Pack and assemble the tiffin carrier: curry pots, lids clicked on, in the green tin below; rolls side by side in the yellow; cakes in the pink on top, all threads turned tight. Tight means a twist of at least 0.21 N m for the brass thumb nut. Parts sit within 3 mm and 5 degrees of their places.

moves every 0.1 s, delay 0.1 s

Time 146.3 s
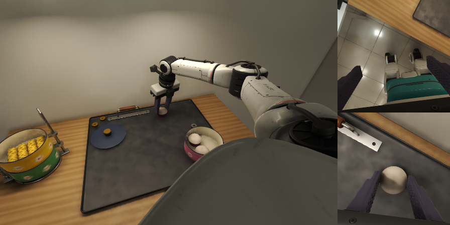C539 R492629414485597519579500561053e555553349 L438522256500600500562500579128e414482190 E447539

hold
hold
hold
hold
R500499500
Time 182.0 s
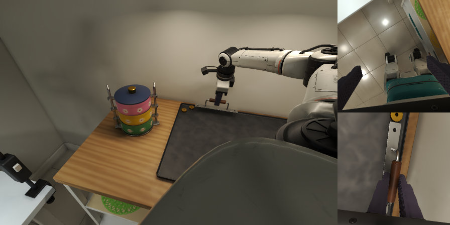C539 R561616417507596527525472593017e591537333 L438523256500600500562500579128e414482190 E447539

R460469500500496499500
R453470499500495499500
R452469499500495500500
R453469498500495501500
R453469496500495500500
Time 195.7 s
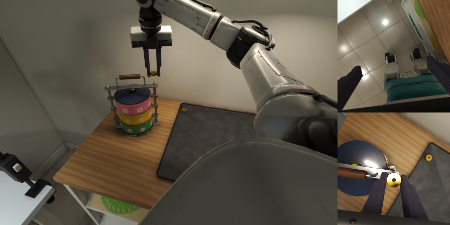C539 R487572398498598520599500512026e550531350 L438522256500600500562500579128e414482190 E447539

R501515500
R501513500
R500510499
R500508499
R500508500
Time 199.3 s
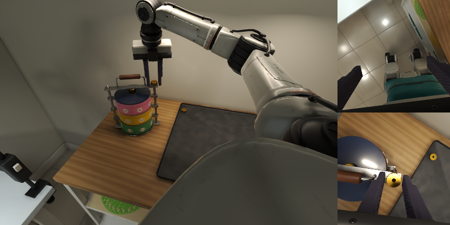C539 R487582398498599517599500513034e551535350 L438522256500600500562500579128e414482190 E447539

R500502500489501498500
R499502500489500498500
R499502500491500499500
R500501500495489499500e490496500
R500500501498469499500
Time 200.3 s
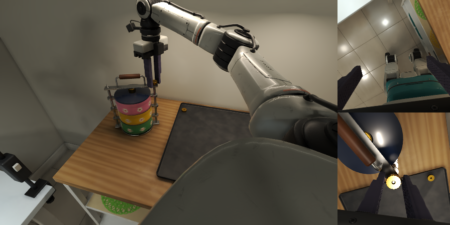C539 R486582398500600500548500588034e542533351 L438522256500600500562500579128e414482190 E447539

R500500500500451500500
R500500500500451500500e501497500
R500500500500451500500
R500500500500451500500
R500501500500451500500
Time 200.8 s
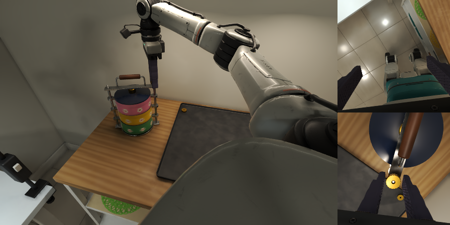C539 R486583398500600500459500591034e542533351 L438522256500600500562500579128e414482190 E447539

R500500501500451500500
R500500500500450500500
R500500497499461500500e501496500
R500500498500481500500
hold
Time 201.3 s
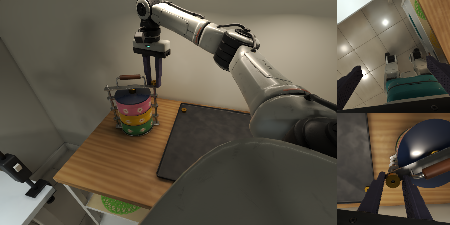C539 R486583398500600500409500541034e543532351 L438523256500600500562500579128e414482190 E447539

hold
hold
R500500501500501500466
hold
R500500500
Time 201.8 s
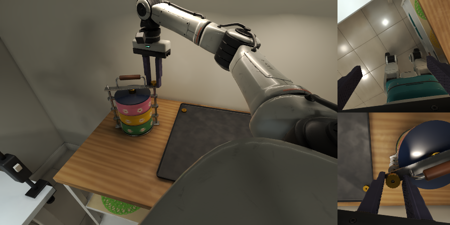C539 R486583398500600500409500541034e543532351 L438523256500600500562500579128e414482190 E447539

hold
hold
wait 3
R499500500500521500500
R499500500500542500500
R499500500500551500500
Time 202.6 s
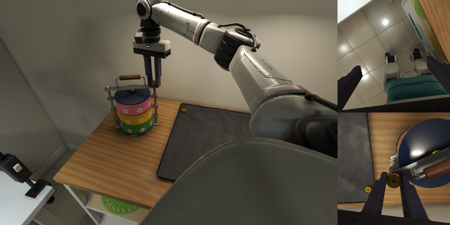C539 R487583398501600500420501560026e542533351 L438523256500600500562500579128e414482190 E447539

R499500500500552500500
R498500501501551500500
R498500501501551500500
R498500501501552500500e499499500
R498500501501552500500
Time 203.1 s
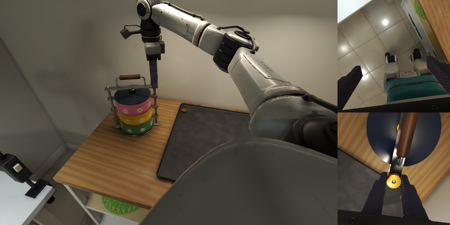C539 R487583398501600500502500600026e542534351 L438523256500600500562500579128e414482190 E447539

R498500501501552500500
R498500502501552500500
R498500502501551500500e501498499
R498500502501551500500
R499500502501552500500
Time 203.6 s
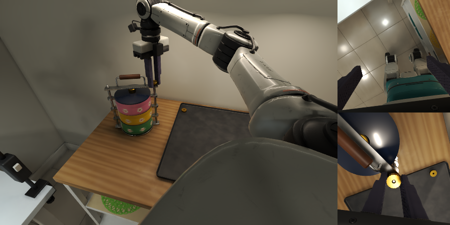C539 R487582398501600499583500556026e542533351 L438522256500600500562500579128e414482190 E447539

R499500502501552500500
R499500502501552500500
R499500502502552500500e502498500
R499500502501552499500
R500500502501552500500
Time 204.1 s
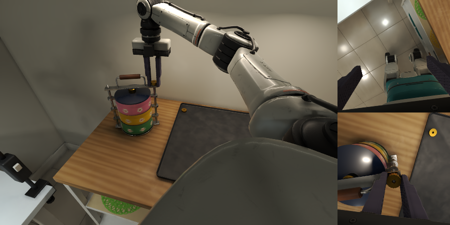C539 R486582398500600500593500463026e542533351 L438522256500600500562500579128e414482190 E447539

R500500502501551500500
R500500502501551500500
R500500502501552500500
R500500502501552500500e501497500
R500500501501552500500
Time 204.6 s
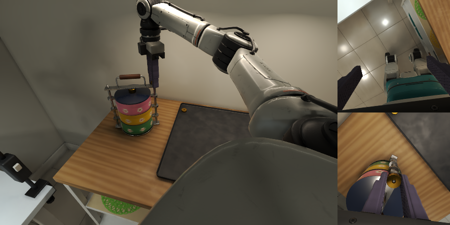C539 R486582398500600500524500403026e542534351 L438522256500600500562500579128e414482190 E447539

R500500501500549500500
R500500501500530500500
R500500501501511500510
R500500501501502500508
hold
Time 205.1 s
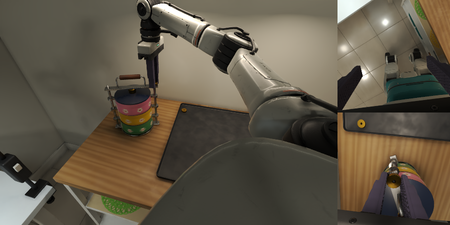C539 R486583398500600500468500405027e542534351 L438523256500600500562500579128e414482190 E447539

hold
R500500500500496500500
R500500500500476500500
R500500500500456500500
R500500500500447499500
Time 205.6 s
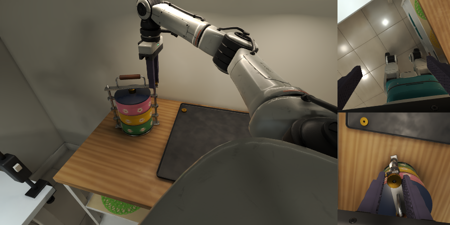C539 R486583398500600500492500400034e542535351 L438523256500600500562500579128e414482190 E447539

R500500500500445499500
R500500499499444500500e500496500
R500500499499444500500
R501500500500445500500
R500501500500445500500
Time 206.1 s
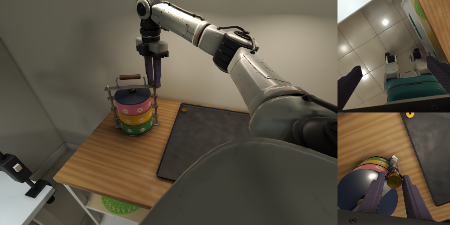C539 R486583398500600500582500442034e542534351 L438523256500600500562500579128e414482190 E447539

R500500500500444500500
R500500500500444500500
R500500501500445500500e500495500
R500500500500445499500
R500500500500445499500
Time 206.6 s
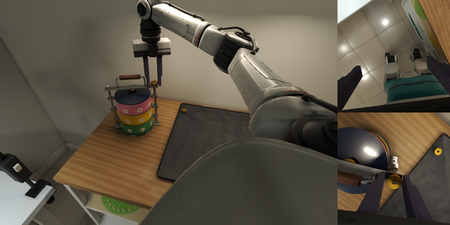C539 R486583398500600500591500541034e542533351 L438523256500600500562500579128e414482190 E447539

R500500500499444500500
R500500500499444500500
R500500500500445500500
R500500500500445500500
R500500500500445500500e502498499
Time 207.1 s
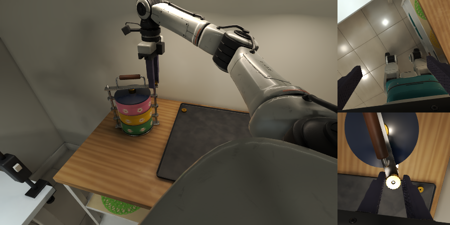C539 R486583398500600500510500600034e542534351 L438523256500600500562500579128e414482190 E447539

R500500500500444500500
R500500500500444500500
R500500500500445500500
R500500500500445500500e501498500
R500500500500445500500
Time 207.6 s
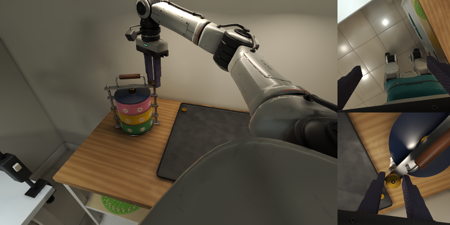C539 R486582398501600500419500558034e542532351 L438522256500600500562500579128e414482190 E447539

R500500500500444500500
R500500500499444500500
R500500500499449500500e501498499
R500501500500468500500
R500500500
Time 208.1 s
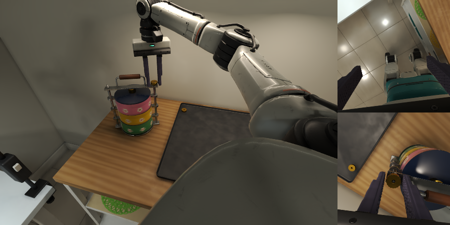C539 R486582398500600500406500465034e542532351 L438522256500600500562500579128e414482190 E447539

R500500500500498500500
hold
R500500500500500500466
hold
hold
hold
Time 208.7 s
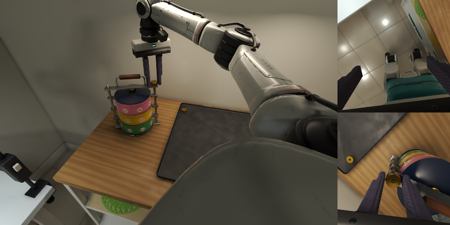C539 R486582398500600500408500461034e542532351 L438522256500600500562500579128e414482190 E447539

hold
hold
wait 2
R500500500500524500500
R500500500500547500500
R499500500500555500500
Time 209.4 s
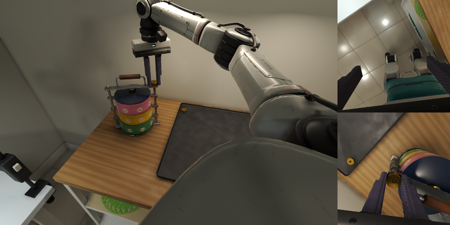C539 R487582398501600500401501484027e542533351 L438522256500600500562500579128e414482190 E447539

R499500500501555500500e500499500
R499500500501555500500
R499500500501555500500
R499500500500556500500
R499500501500556501500e501498500
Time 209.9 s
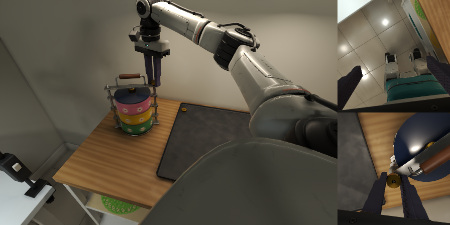C539 R487582398501600500436500577027e542533351 L438522256500600500562500579128e414482190 E447539

R499500501501555500500
R499500501501555500500
R499500501501556500500
R499500501501556500500
R498500501501556501500e502498500
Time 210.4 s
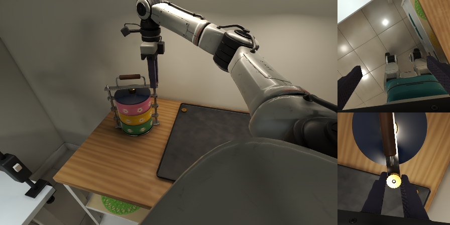C539 R487583398501600499535500594027e542534351 L438523256500600500562500579128e414482190 E447539

R498500502501556501500
R498500502501556500500
R499500502501555500500
R499500502501555500500
R499500502501556500500
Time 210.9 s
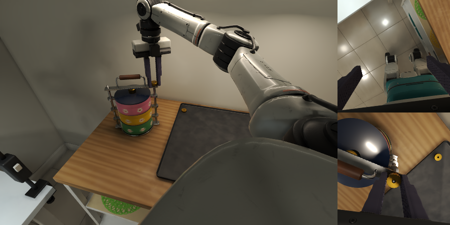C539 R487583398500600499598500518027e542534351 L438523256500600500562500579128e414482190 E447539

R499500502501556500500e500498500
R499500502501556500500
R500500502501556500500
R500500502501555499500
R500500502501555499500
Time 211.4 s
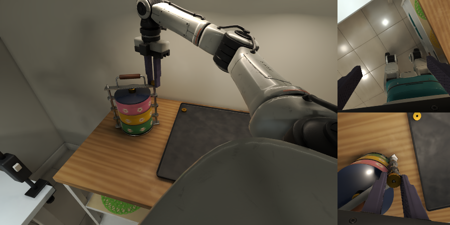C539 R486582398500600500564500423027e542534351 L438522256500600500562500579128e414482190 E447539

R500500502501556500500e500500500
R500500501501556500500
R501500501501552500500
R501500501501533500500
R501500501500512500510
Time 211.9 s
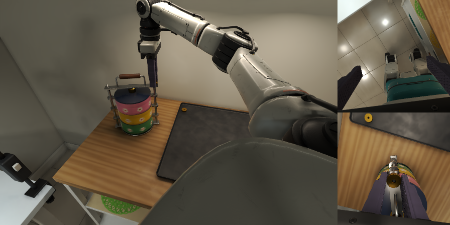C539 R486582398500600500472500404027e542534351 L438522256500600500562500579128e414482190 E447539

R500500501500502500507
hold
hold
R500500500500496500500
R500500499500476500500e502496500
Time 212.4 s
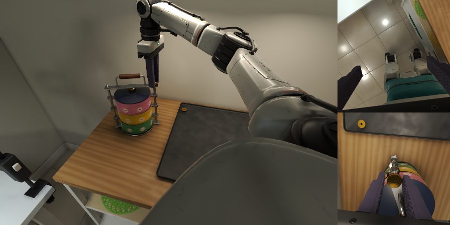C539 R486582398500600500468500405034e541534351 L438522256500600500562500579128e414482190 E447539

R500500499500456500500
R500500500500446500500
R500501500500445500500
R500500500500445500500
R501500500500444500500
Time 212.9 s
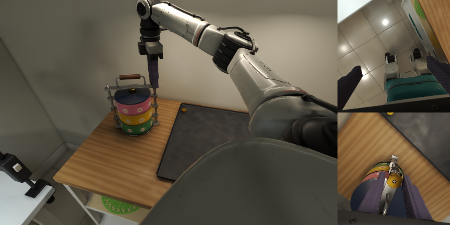C539 R486583398500600500551500414035e542534351 L438523256500600500562500579128e414482190 E447539

R499500499499444500500e499495500
R496499497499444500500
R495498496499443500500
R498499496499443500500
R500500498499444500500
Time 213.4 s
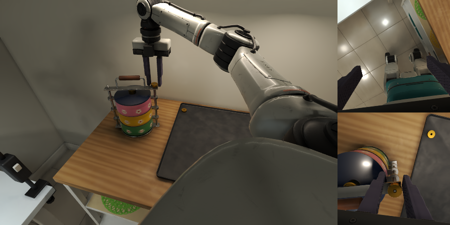C539 R486582398501600500600499501034e542534351 L438523256500600500562500579128e414482190 E447539

R500501500499444500500
R499501500499444500500e499496500
R502500500500445500500
R506500500500445499500
R508500500500445499500
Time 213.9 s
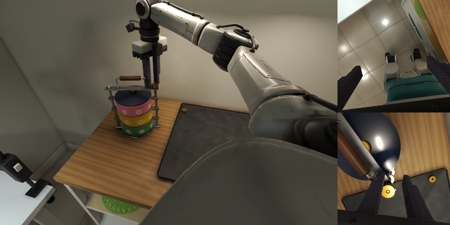C539 R486583398499600500549500587034e543533351 L438523256500600500562500579128e415482190 E447539

R505500499500444499500
R503500499500444499500
R503500500500444499500
R504500501500444499500e500497500
R504500501500445499500e500496500
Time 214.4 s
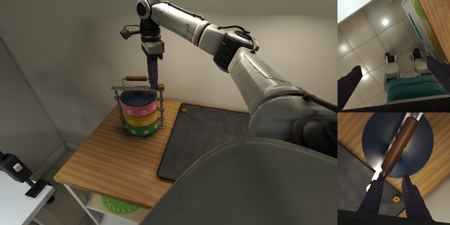C539 R485583398499600500449499586033e542533351 L438523256500600500562500579128e414482190 E447539

R504500500500445499500e501499500
R503500500500444499500e501499500
R503500500500444499500
R504500500499445499500
R502500500499449500500
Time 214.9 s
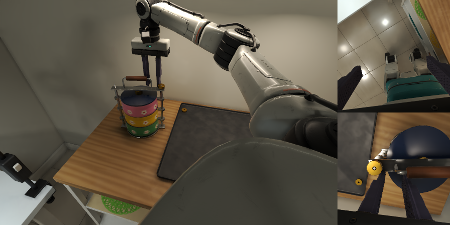C539 R486583398500600500400500499034e542533351 L438522256500600500562500579128e414482190 E447539

R500500500500468500500
R500501499500488500500
hold
hold
R501502498500500499466
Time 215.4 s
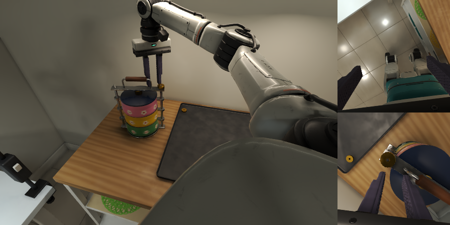C539 R486582398499600500408499461034e542533351 L438523256500600500562500579128e414482190 E447539

hold
hold
hold
hold
hold
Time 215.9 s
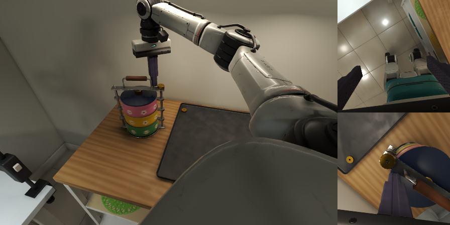C539 R486583398500600500408500461000e542533351 L438522256500600500562500579128e414482190 E447539

hold
hold
R500496502
R500491504
R502485502
R505482498
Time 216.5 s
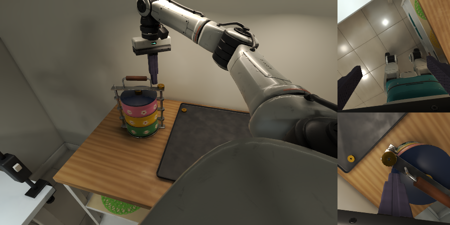C539 R487579399500600500408500461000e541531351 L438522256500600500562500579128e414482190 E447539

R510486491e514493499
R514492485
R514496484
R511498486499500500536
R506500492
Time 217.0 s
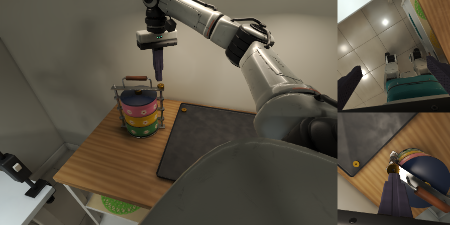C539 R493574392500600500408500461000e551530350 L438522256500600500562500579128e414482190 E447539

hold
hold
R500500500500500500500
hold
hold
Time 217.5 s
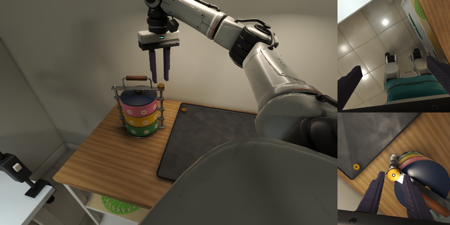C539 R494574392500600500408500461036e552530350 L438522256500600500562500579128e414482190 E447539

hold
R500504499500500500497
R500508499
R501511499
R501513500
R500513500
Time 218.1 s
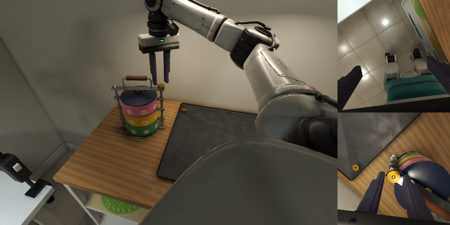C539 R494578391500600500408500461033e553532350 L438522256500600500562500579128e414482190 E447539

R500512500
hold
R500502500
hold
R500500500500500500467
hold
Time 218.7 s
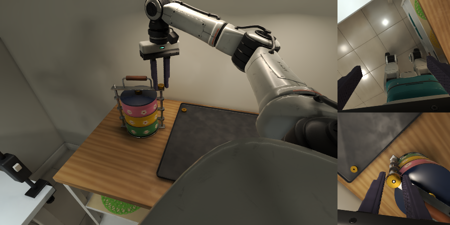C539 R494582391500600500408500461033e554533350 L438522256500600500562500579128e414482190 E447539

hold
hold
hold
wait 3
R500500500500523500500
R500500500500546500500
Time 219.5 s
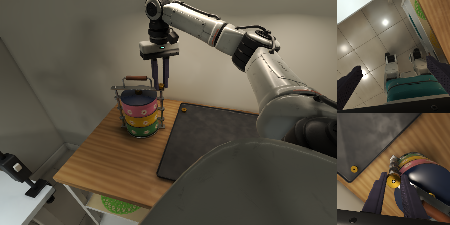C539 R494582391500600500406500465027e554533350 L438522256500600500562500579128e414482190 E447539

R500500500500554500500
R500500500500554500500e500498500
R500500500500554500500
R500500500500554500500
R500500500500555500500
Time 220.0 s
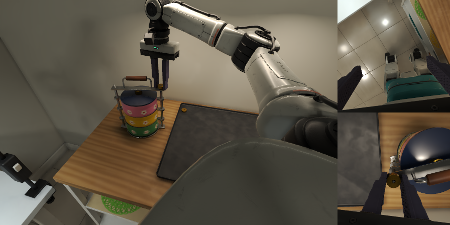C539 R494582391500600500420500561027e554534350 L438522256500600500562500579128e414482190 E447539

R500500500500555500500
R500500500500554500500e500498500
R500500500500554500500
R501500500500555500500
R501500500500555499500
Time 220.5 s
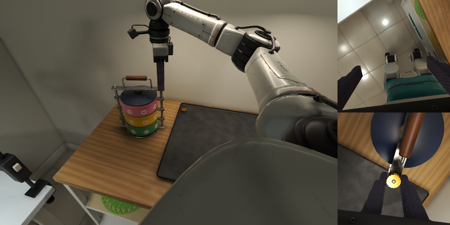C539 R494582391500600500511500599027e554534350 L438522256500600500562500579128e414482190 E447539

R500500500500555499500
R500500500500555500500e500498500
R500500500500554500500
R500500499500554500500
R500499499500555500500
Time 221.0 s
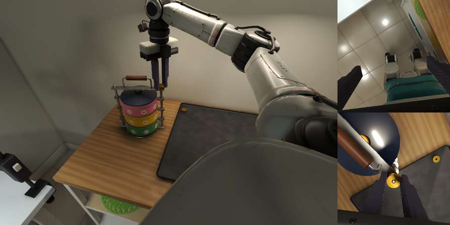C539 R494582391500600500591500542027e554534350 L438522256500600500562500579128e414482190 E447539

R500499499500555499500
R500499499500554499500e499498500
R500499499500554500500
R500499499500554500500
R500499499500555500500
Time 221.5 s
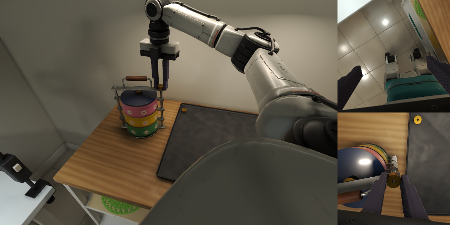C539 R494582391500600500583500444027e554535350 L438523256500600500562500579128e414482190 E447539

R500499499500555500500e500498500
R500499499500554500500
R500499500500554500500
R500499500500551500500
R500499500500532500500
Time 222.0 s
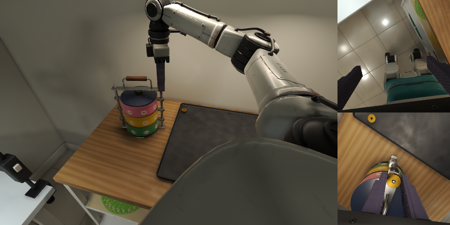C539 R494583391500600500496500400027e554535350 L438523256500600500562500579128e414482190 E447539

R500499500500512500510
R500499500500502500507
hold
hold
R500500500500496500500
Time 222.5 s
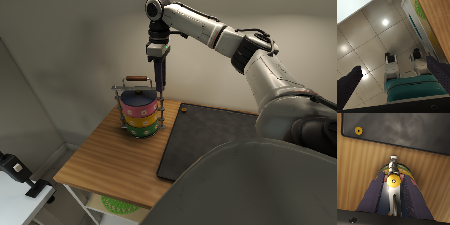C539 R494582391500600500477500403034e554535350 L438523256500600500562500579128e414482190 E447539

R500501500500477500500
R500501500500456500500e500497500
R500500500500446500500
R500499500500445500500
R500500500500445500500
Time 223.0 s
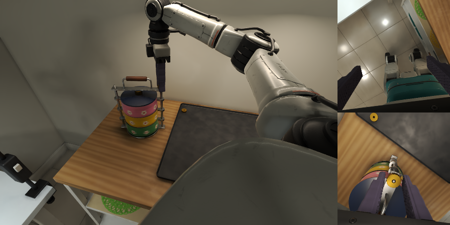C539 R494582391500600500541500409034e554535350 L438523256500600500562500579128e414482190 E447539

R500500500500444500500
R500500500500444500500e499498500
R500500500500445500500
R500500500500445500500
R500500500500444500500
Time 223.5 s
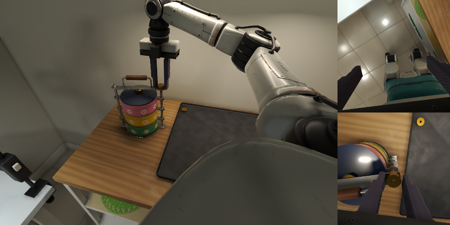C539 R494581391500600500599500489034e554533350 L438522256500600500561500579128e414482190 E447539

R500501500500444500500e500497500
R500500500500445500500
R500499500500445500500
R500500500500445500500
R500500500500445500500
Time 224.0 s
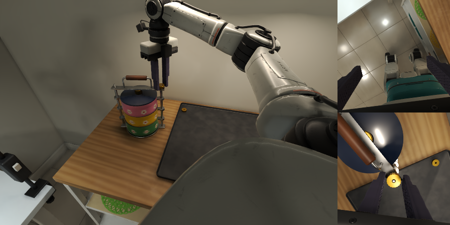C539 R494581391500600500559500581034e554533350 L438522256500600500562500579128e414482190 E447539

R500500500500444500500
R500500500501444500500e501497500
R500500500501445500500
R501500500500445500500
R500501500500445500500
